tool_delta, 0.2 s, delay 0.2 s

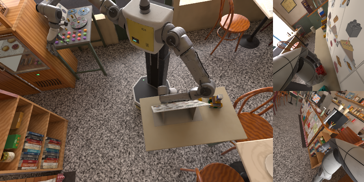R -626 713 746, 0 100 0, -58 0 -82, 104, tips 9 -10 133, 25 112 135, 6 113 135, -11 113 131. L 206 1242 558, 0 100 0, -92 0 -40, 26, tips 15 -28 134, 26 -70 135, 7 -70 135, -11 -44 66. Base. Camera 1268, -10 88 46, 99 11 0

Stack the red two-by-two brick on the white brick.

R500500500m500500500 L500500445500500482485t503466487i498517495m499518493r500499496
